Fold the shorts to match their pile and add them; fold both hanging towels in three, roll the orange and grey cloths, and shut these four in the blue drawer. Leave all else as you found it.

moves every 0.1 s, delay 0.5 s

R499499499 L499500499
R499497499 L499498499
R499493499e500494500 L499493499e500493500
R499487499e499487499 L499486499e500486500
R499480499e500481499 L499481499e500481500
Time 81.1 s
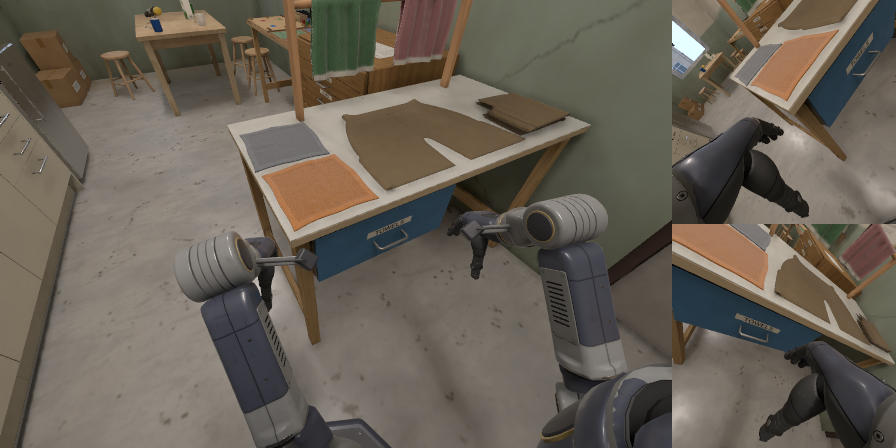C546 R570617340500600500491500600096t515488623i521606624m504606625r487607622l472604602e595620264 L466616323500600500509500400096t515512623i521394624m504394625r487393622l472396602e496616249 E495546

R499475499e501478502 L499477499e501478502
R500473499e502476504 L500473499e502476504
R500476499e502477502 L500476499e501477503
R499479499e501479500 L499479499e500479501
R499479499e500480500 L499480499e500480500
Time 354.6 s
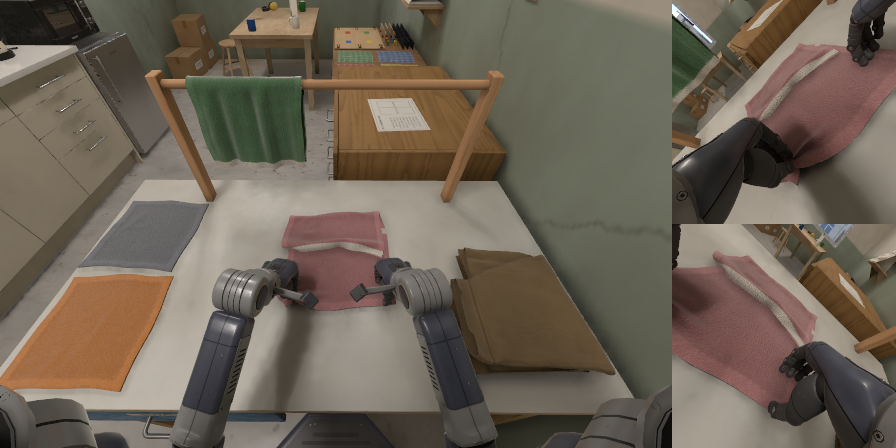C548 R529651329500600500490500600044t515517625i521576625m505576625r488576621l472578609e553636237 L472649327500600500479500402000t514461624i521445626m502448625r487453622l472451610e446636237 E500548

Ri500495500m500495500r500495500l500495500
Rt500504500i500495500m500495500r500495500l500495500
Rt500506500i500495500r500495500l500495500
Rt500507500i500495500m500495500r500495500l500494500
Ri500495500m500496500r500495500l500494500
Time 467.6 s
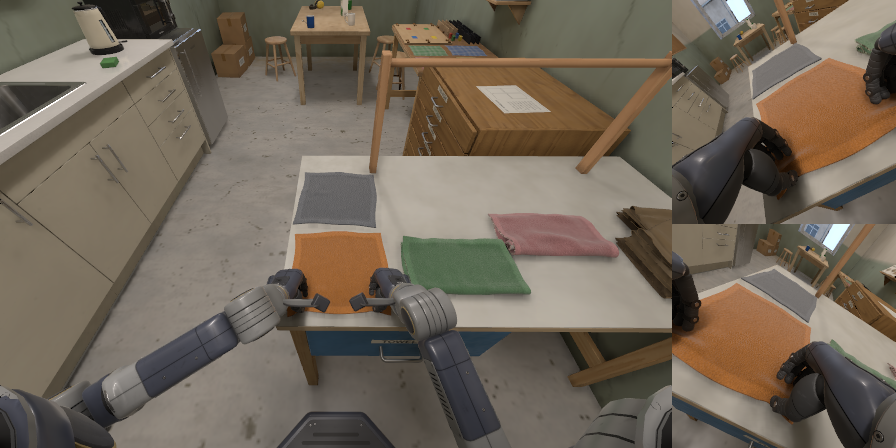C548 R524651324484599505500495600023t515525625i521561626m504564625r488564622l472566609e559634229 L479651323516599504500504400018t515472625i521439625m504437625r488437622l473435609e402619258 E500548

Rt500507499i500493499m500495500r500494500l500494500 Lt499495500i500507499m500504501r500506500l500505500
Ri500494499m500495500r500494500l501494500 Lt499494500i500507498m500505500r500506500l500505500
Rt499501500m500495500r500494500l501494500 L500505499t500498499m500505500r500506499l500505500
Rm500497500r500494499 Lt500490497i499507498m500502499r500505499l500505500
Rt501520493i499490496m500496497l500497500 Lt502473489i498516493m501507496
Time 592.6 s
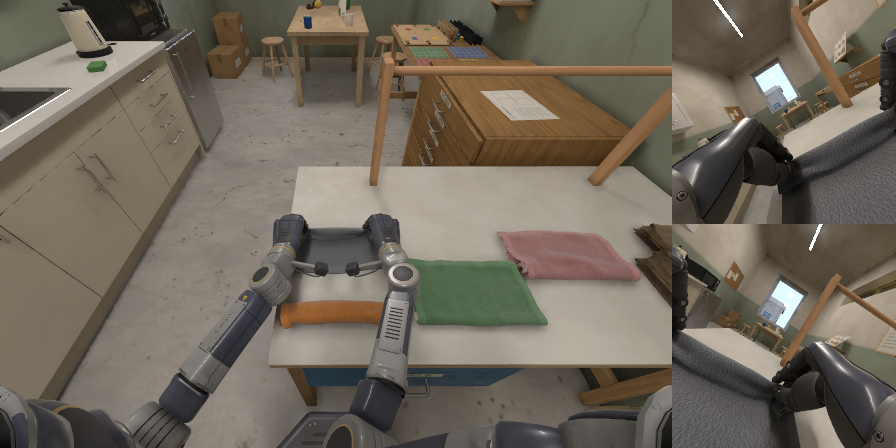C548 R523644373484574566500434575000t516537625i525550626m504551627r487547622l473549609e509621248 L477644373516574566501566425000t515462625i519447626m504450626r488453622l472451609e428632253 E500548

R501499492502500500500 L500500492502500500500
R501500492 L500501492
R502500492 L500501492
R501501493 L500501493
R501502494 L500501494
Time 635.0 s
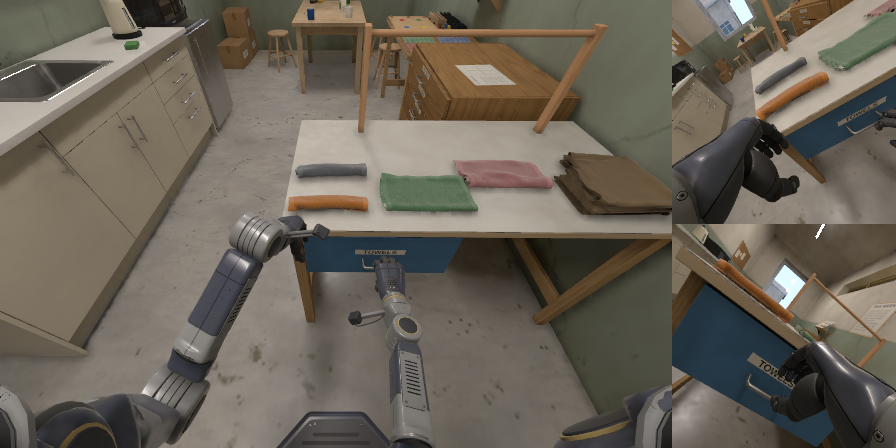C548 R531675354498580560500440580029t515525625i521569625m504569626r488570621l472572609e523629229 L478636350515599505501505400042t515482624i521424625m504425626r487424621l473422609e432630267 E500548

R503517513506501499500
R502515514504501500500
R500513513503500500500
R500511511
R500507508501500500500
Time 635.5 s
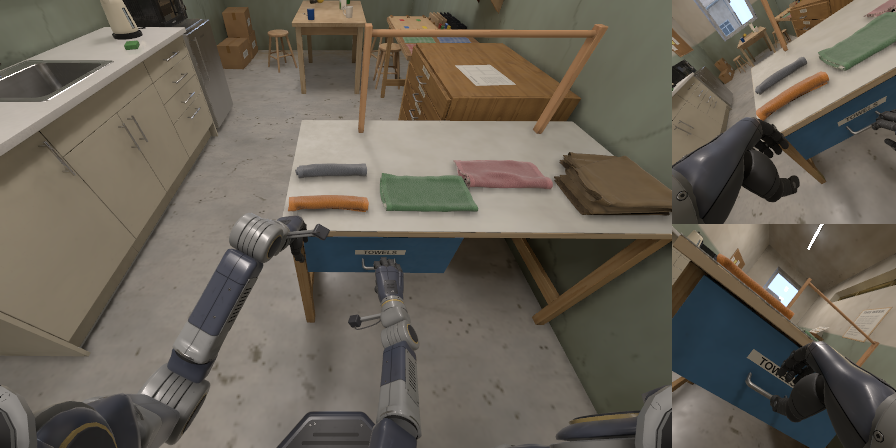C548 R533681358499574567500433574029t515525625i521569625m504569626r488570621l472572609e515626240 L478636350515599505501505400042t515482624i521424625m504425626r487424621l473422609e432630267 E500548

hold
hold
hold
hold
R500500500
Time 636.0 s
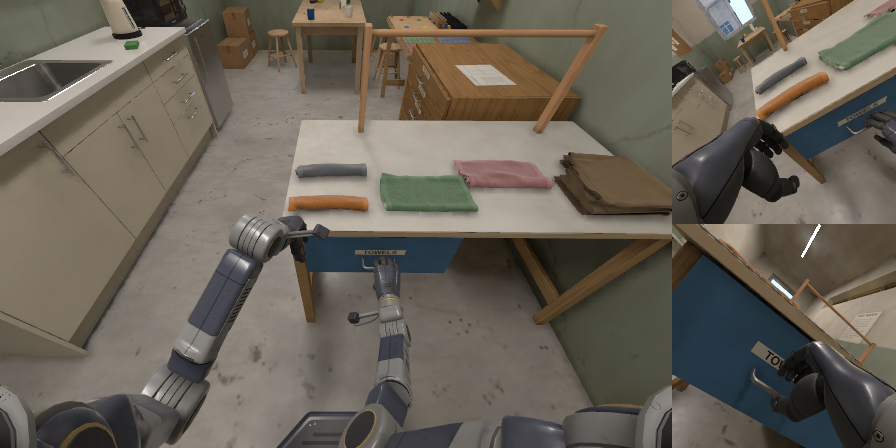C548 R533687365500571571500429571029t515525625i521569625m504569626r488570621l472572609e516625252 L478636350515599505501505400042t515482624i521424625m504425626r487424621l473422609e432630267 E500548

R500501501
R500502502
R500503502
R500503503
R500503504
R500503503
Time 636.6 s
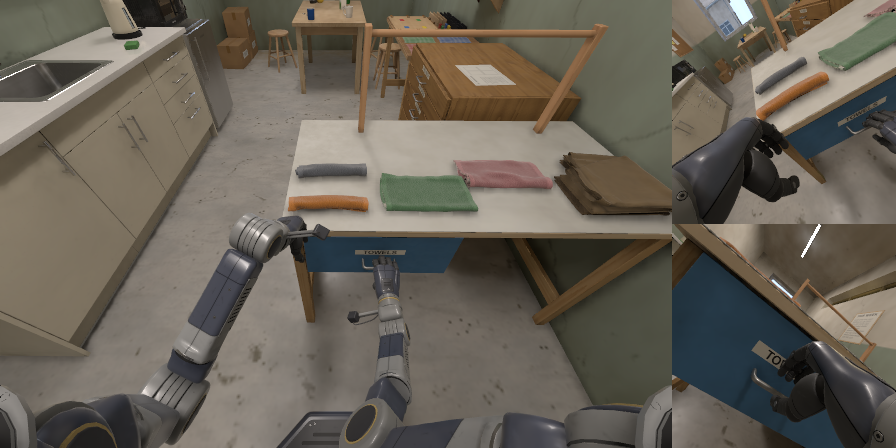C548 R533688366500571571500429571029t515525625i521569625m504569626r488570621l472572609e516625253 L478636350515599505501505400042t515482624i521424625m504425626r487424621l473422609e432630267 E500548

R500503503
R500503503
R500503504
R500503504
R501503503
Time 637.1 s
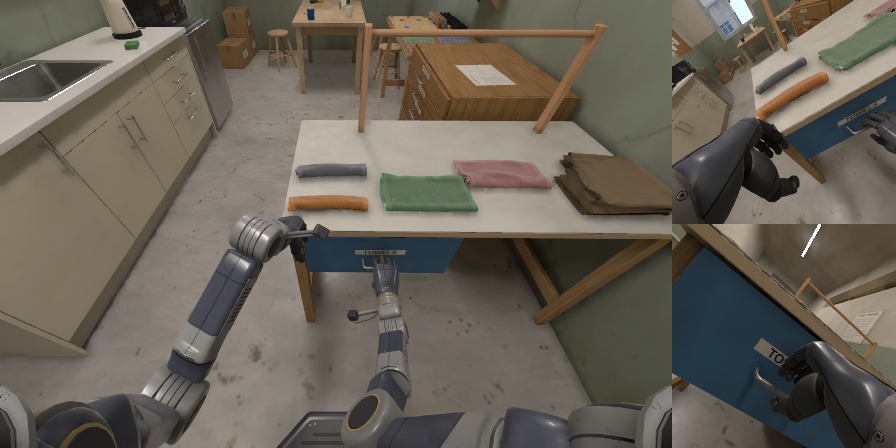C548 R533690368500571571500429571029t515525625i521569625m504569626r488570621l472572609e517625257 L478636350515599505501505400042t515482624i521424625m504425626r487424621l473422609e432630267 E500548

R501503503
R500503503
R500503503
R500503503
R500503503
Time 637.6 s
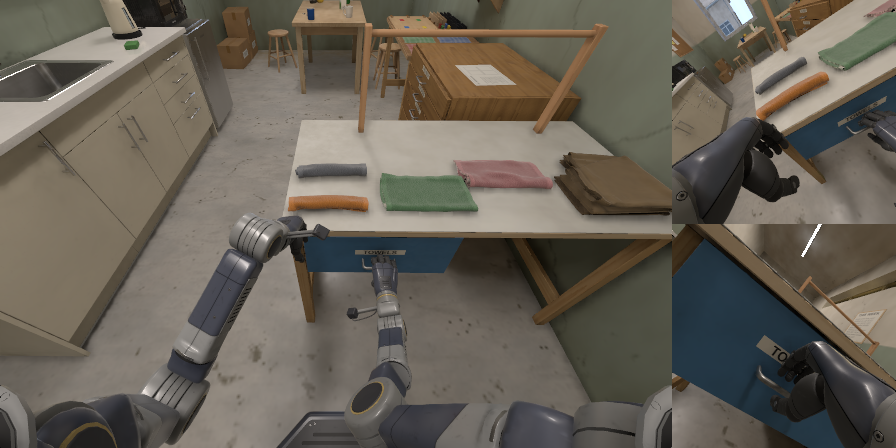C548 R533692370500571571500429571029t515525625i521569625m504569626r488570621l472572609e518625261 L478636350515599505501505400042t515482624i521424625m504425626r487424621l473422609e432630267 E500548

R500502503
R500502502
hold
hold
hold
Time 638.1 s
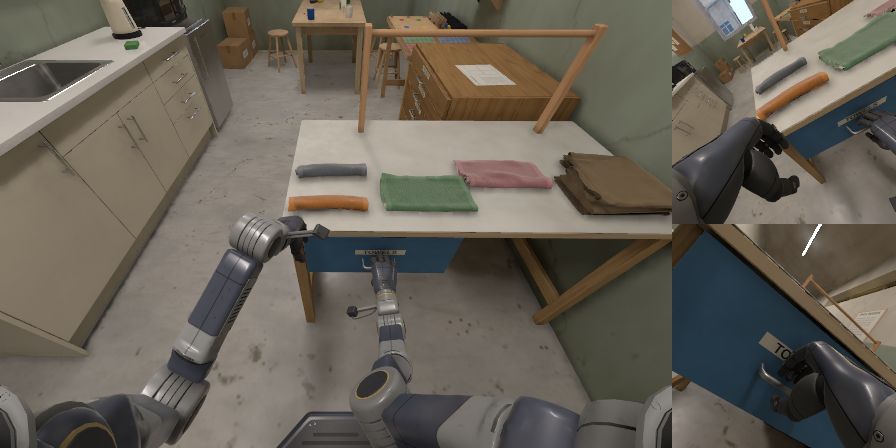C548 R533694372500571571500429571029t515525625i521569625m504569626r488570621l472572609e520624265 L478636350515599505501505400042t515482624i521424625m504425626r487424621l473422609e432630267 E500548

hold
Rt500506500i500496500m500494500r500495500l500495500
hold
R500499500t500506500i500495500m500494500r500495500l500495500
Rt500505500i500495500m500494500r500495500l500495500
Rt500505500i500495500m500494500r500495500l500494500
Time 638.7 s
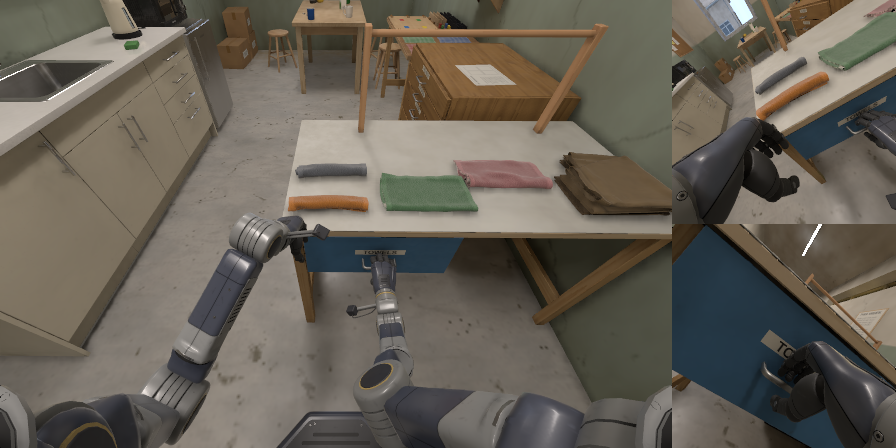C548 R533695373500571571500429571029t515525625i521569625m504569626r488570621l472572609e521624266 L478636350515599505501505400042t515482624i521424625m504425626r487424621l473422609e432630267 E500548

Rt500505500i500495500m500494500r500495500l500494500
Rt500505500i500495500m500494500r500495500l500494500
Rt500505500i500495500m500494500r500495500l500494500
Rt500505500i500495500m500494500r500495500l500494500
Rt500501500i500495500r500495500l500495500
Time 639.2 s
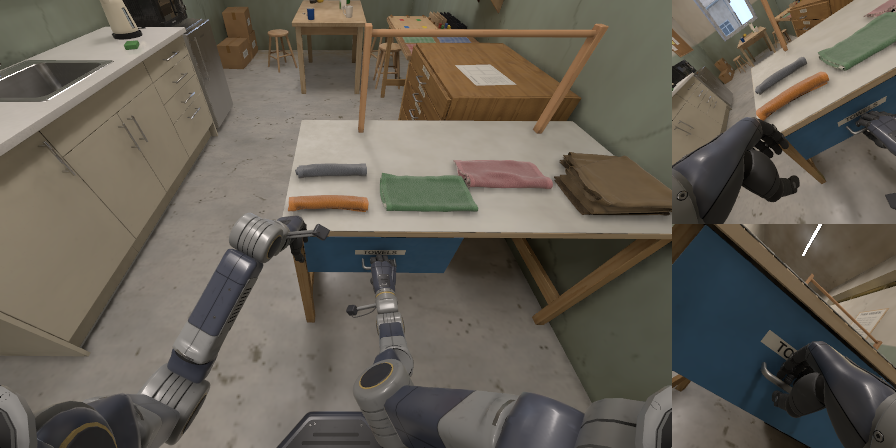C548 R533695373500571571500429571011t515534625i521561625m504559626r488561622l472563609e521624266 L478636350515599505501505400042t515482624i521424625m504425626r487424621l473422609e432630267 E500548

Ri500495500m500498499r500495500
Rt501514495i500495498m500497498r500493500
Rt503530487i499488494m501493496r501496498l501497499
Rt506543475i498481489m501489494r501493497l501496499
Rt506542475m501489494r501492496
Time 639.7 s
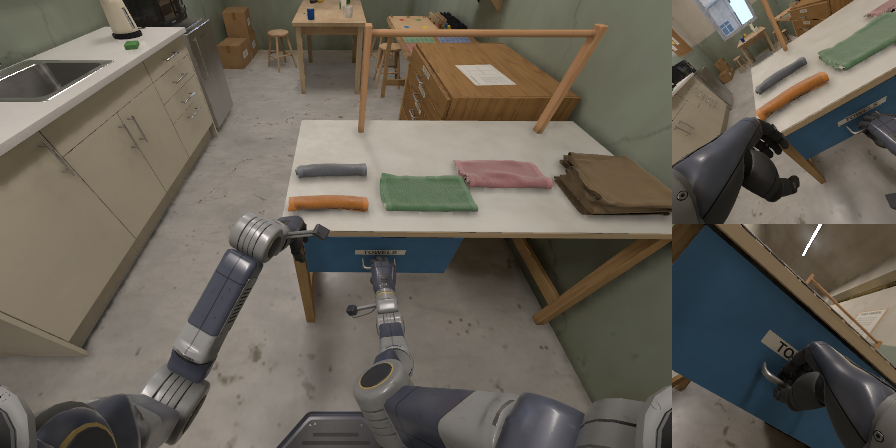C548 R533695373500571571500429571000t515538625i521555626m504551626r487555622l472555610e521624266 L478636350515599505501505400042t515482624i521424625m504425626r487424621l473422609e432630267 E500548

Ri498482490r501493497
Rm501492495l502494498
Ri498483491r502493497
hold
Rr501494497l501495499
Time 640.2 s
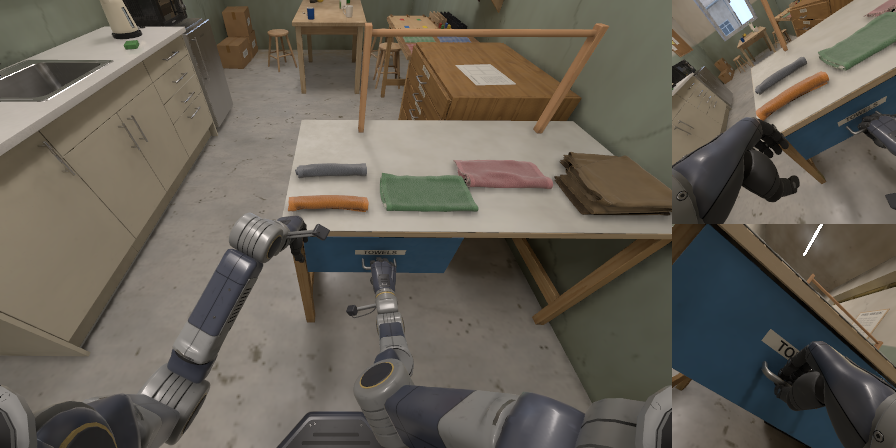C548 R533695373501571570499430571000t515542624i521550624m504548624r487551622l472555610e521624266 L478636350515599505501505400042t515482624i521424625m504425626r487424621l473422609e432630267 E500548

R501496497
R501496495
R501496494
R501496493
R501496491
R501496490
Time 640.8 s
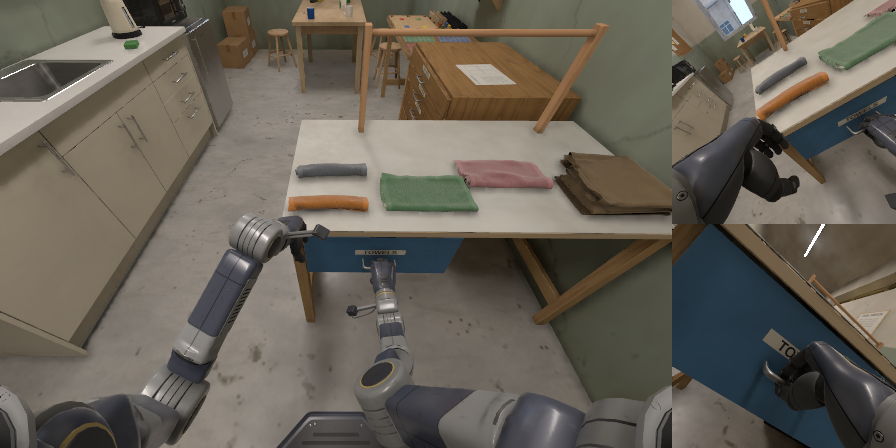C548 R533695373501571570499430571000t515542624i521550624m502547624r487551622l471555610e521624266 L478636350515599505501505400042t515482624i521424625m504425626r487424621l473422609e432630267 E500548

R501496489500500501500
R501496488
R501496488
R501496489
R501496489
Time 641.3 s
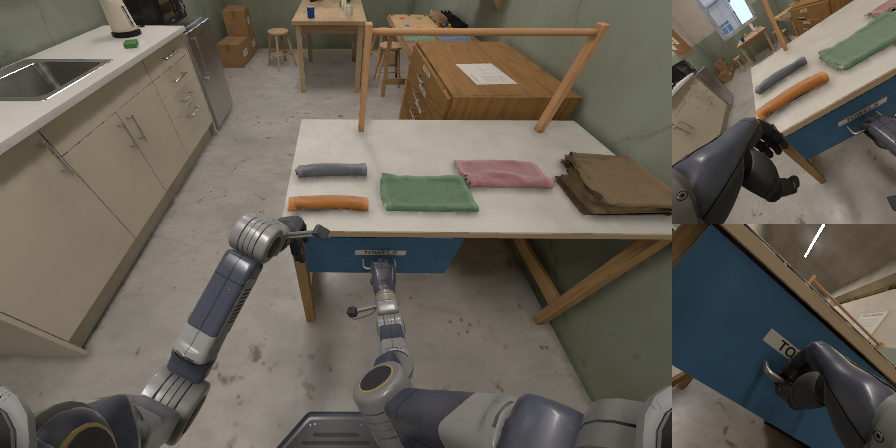C548 R533695371501571570499430571000t515542624i521551624m502548624r487552622l471556611e521624264 L478636349515599505501505400042t515482624i521424625m504425626r487424621l473422609e432630266 E500548

R501496489
R501496489
R501496489501501501500
R501496489
R501496490
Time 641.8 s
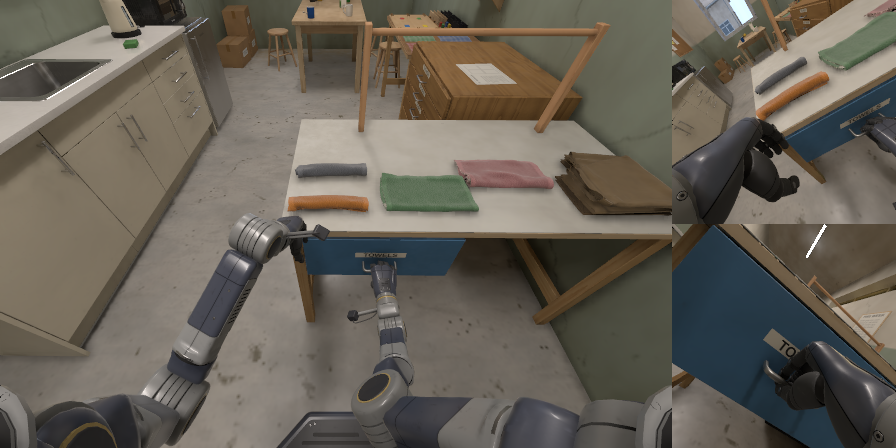C548 R532696369500571570497430571000t515543623i521552624m502548624r487552622l471556611e520625261 L478636349515599505501505400042t515482624i521424625m504425626r487424621l473422609e432630266 E500548

R501496491
R501496491500501501500
hold
hold
hold
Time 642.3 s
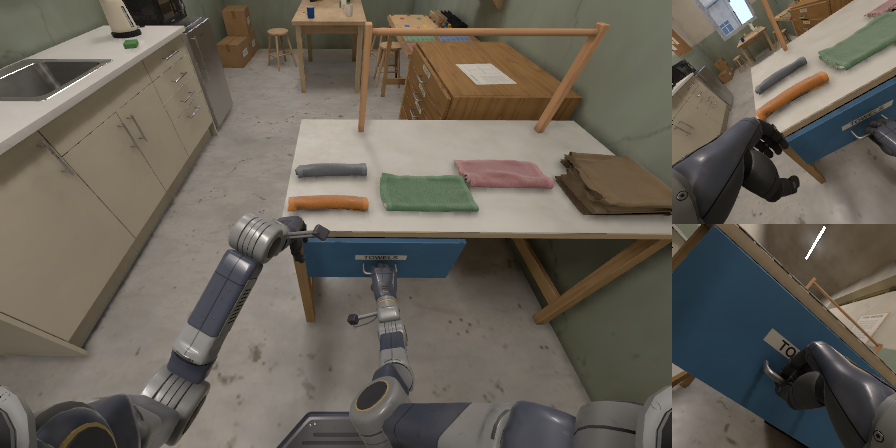C548 R532696367500571571497429571000t515543623i521552624m502548624r487552622l471556611e519625259 L478636349515599505501505400042t515482624i521424625m504425626r487424621l473422609e432630266 E500548

R501496493
R501496490
R501496486
R501496484
R501496483
R501496483
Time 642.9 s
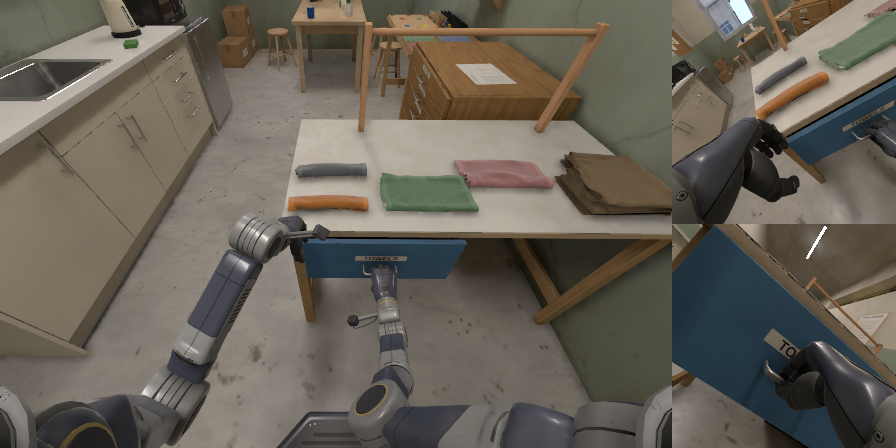C548 R532696366501571570497430571000t515543623i521552624m502548624r487552622l471556611e519626258 L478636349515599505501505400042t515482624i521424625m504425626r487424621l473422609e432630266 E500548

R501496483
R501496482
R501496481
R501496480
R501496479
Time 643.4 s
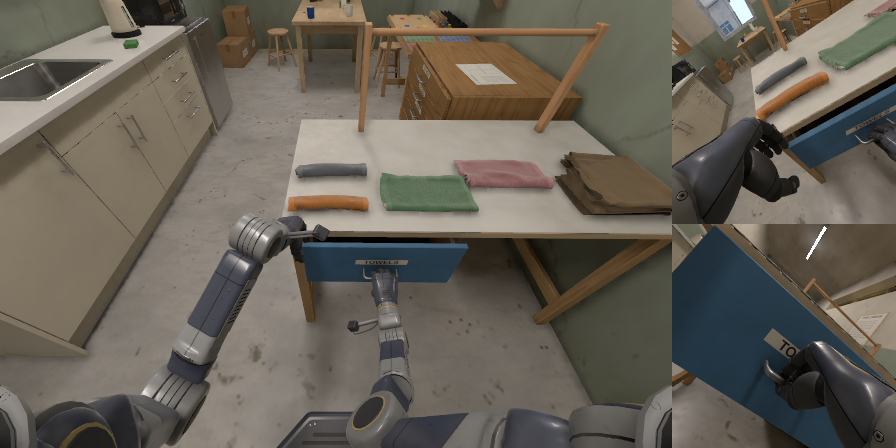C548 R532696361501571570497430571000t515543623i521552624m502548624r487552622l471556611e518626253 L478636349515599505501505400042t515482624i521424625m504425626r487424621l473422609e432630266 E500548

R501496479
R501496479
R501496479
R501496479
R501496479
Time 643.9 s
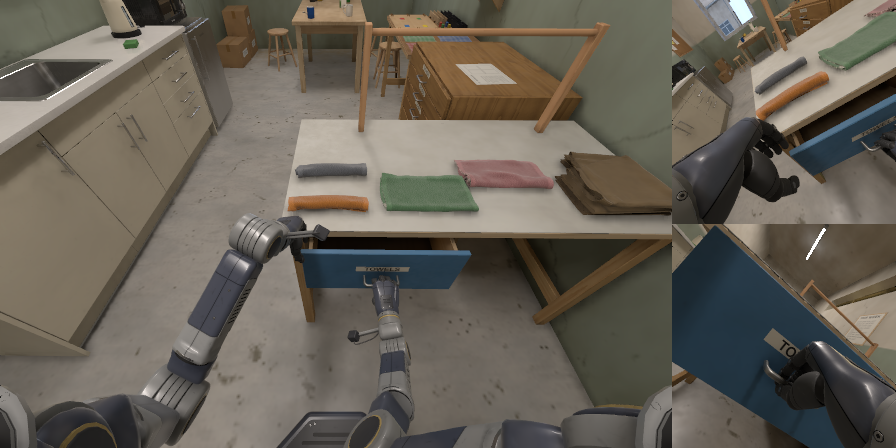C548 R532696354501571570497430571000t515543623i521552624m502548624r487552622l471556611e516626247 L478636349515599505501505400042t515482624i521424625m504425626r487424621l473422609e432630266 E500548

R501496478
R501496478
R501496478
R501496478
R502496478
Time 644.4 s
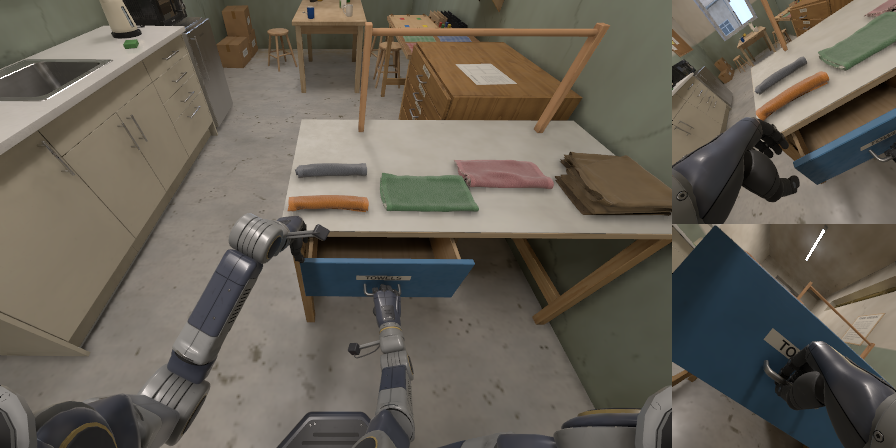C548 R532696346501571570497430571000t515543623i521552624m502548624r487552622l471556611e514625240 L478636349515599505501505400042t515482624i521424625m504425626r487424621l473422609e432630266 E500548

R502496478
R502496478
R502496478
R502496479
R501496484
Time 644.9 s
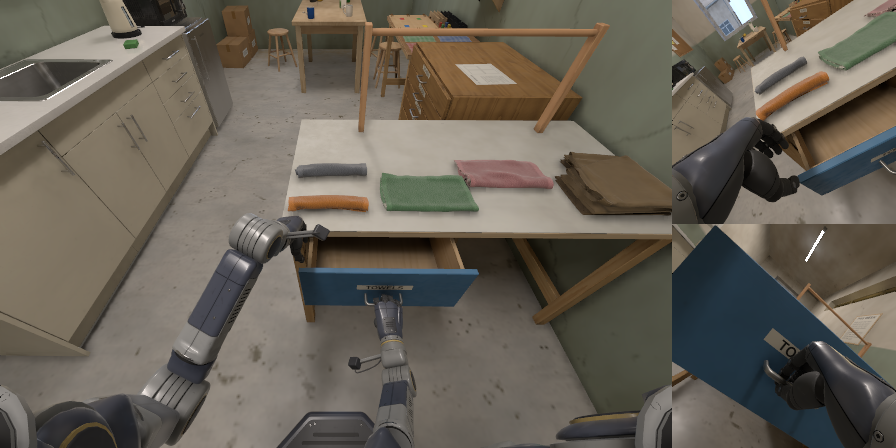C548 R532696338500571570496430571000t515543623i521552624m502548624r487552622l471556611e512624235 L478636349515599505501505400042t515482624i521424625m504425626r487424621l473422609e432630266 E500548

hold
hold
Re515506477
hold
B498500500
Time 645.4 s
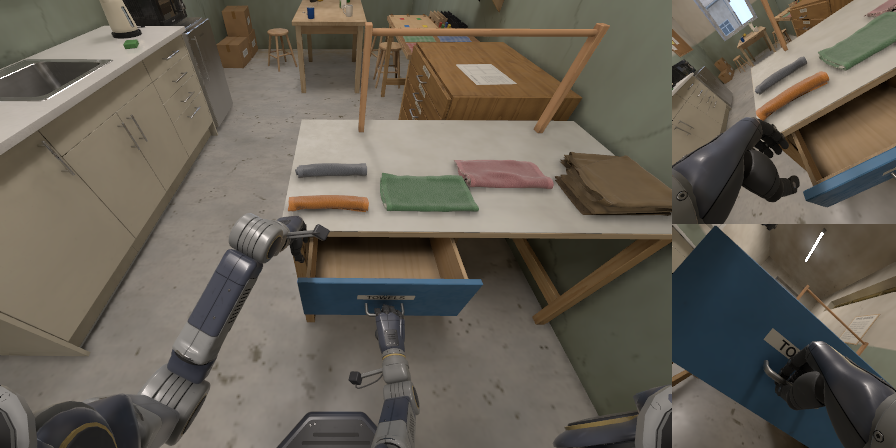C548 R532696331501571570497430571000t515543623i521552624m502548624r487552622l471556611e510622232 L478636349515599505501505400042t515482624i521424625m504425626r487424621l473422609e433630266 E500548

B496500500
B495500500
B494500500
B492500500
B491500500
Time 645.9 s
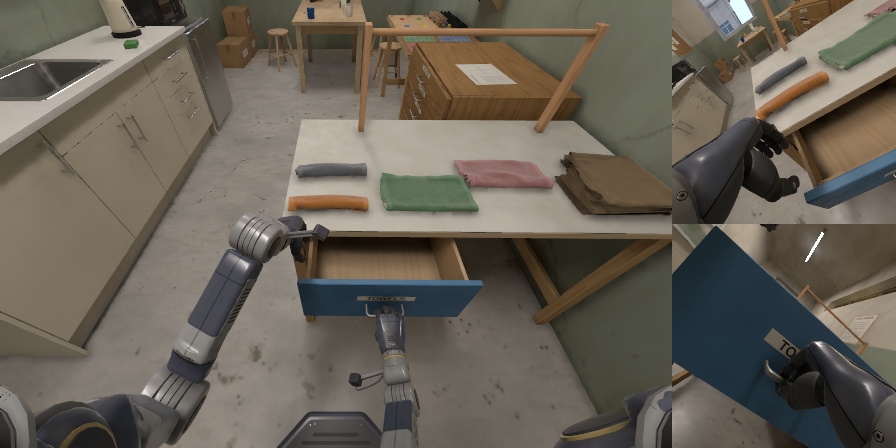C548 R532696330501571570496430571000t515543623i521552624m502548624r487552622l471556611e514624227 L478636349515599505501505400042t515482624i521424625m504425626r487424621l473422609e432630266 E500548

B489500500
B488500500
B487500500
B487500500
B486500500
